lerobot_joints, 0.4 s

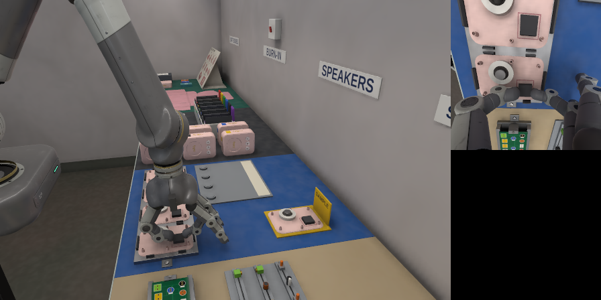R joints -13 26 -26 134 23 27 -42, 440 -68 827, 3 0 -100, 100 -5 3, 18, tips 0 -23 158, 30 103 172, 0 19 160, -30 103 172. Torso joints 730. Base. Camera 419 -644 1307, 22 89 -41, 97 -25 -2
{"j1.pos": -13.2, "j2.pos": 26.3, "j3.pos": -25.7, "j4.pos": 133.9, "j5.pos": 23.2, "j6.pos": 26.9, "j7.pos": -41.7, "grip.pos": 12, "thumb_x.pos": 0.0, "thumb_y.pos": -23.1, "thumb_z.pos": 158.0, "index_x.pos": 30.3, "index_y.pos": 103.0, "index_z.pos": 172.5, "middle_x.pos": 0.0, "middle_y.pos": 18.5, "middle_z.pos": 160.0, "ring_x.pos": -30.3, "ring_y.pos": 103.3, "ring_z.pos": 171.9, "t1.pos": 730.2, "forward.pos": 0.0, "left.pos": 0.0, "turn_left.pos": 0.0}

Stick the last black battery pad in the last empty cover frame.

{"j1.pos": -13.6, "j2.pos": 28.3, "j3.pos": -25.8, "j4.pos": 133.6, "j5.pos": 26.4, "j6.pos": 25.9, "j7.pos": -43.7, "grip.pos": 2, "thumb_x.pos": 0.0, "thumb_y.pos": -20.5, "thumb_z.pos": 156.8, "index_x.pos": 30.3, "index_y.pos": 108.0, "index_z.pos": 169.0, "middle_x.pos": 0.0, "middle_y.pos": 15.0, "middle_z.pos": 158.7, "ring_x.pos": -30.3, "ring_y.pos": 107.5, "ring_z.pos": 169.2, "t1.pos": 730.9, "forward.pos": 0.0, "left.pos": 0.0, "turn_left.pos": 0.0}
